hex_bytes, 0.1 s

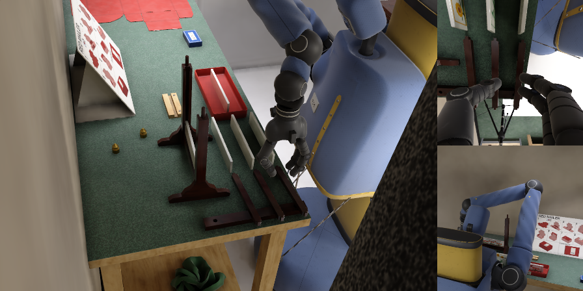R 230 919 936, 6 99 -8, 96 -4 27, 34, tips 0 -29 176, 15 28 178, -15 27 178. Base. Camera 1010, 4 67 74, 100 -6 0

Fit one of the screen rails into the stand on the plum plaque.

7C9864869800800800C69800800800800800800800800800800800800
